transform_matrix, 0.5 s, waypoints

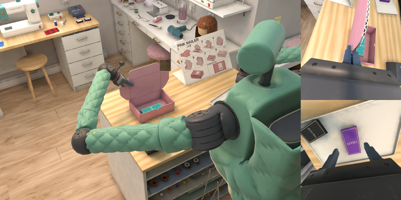R 562 -448 81, 0 0 -100, -21 98 0, 78. L 848 196 195, -1 -70 -71, -100 1 0, 2. Base. Camera -520 751 1251, 70 -35 -63, -48 -88 -4
right matrix: -0.977 -0.212 -0.002 0.562 -0.212 0.977 -0.002 -0.448 0.002 -0.002 -1.000 0.081; gripper: 0.078
left matrix: -0.009 -1.000 -0.011 0.848 -0.710 0.014 -0.705 0.196 0.705 0.001 -0.710 0.195; gripper: 0.002
base: 0.000 0.000 0.000

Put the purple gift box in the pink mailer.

right matrix: -0.975 -0.220 -0.002 0.565 -0.220 0.975 -0.001 -0.443 0.003 -0.001 -1.000 0.027; gripper: 0.075
left matrix: -0.009 -1.000 -0.010 0.848 -0.709 0.013 -0.705 0.196 0.705 0.000 -0.709 0.195; gripper: 0.000
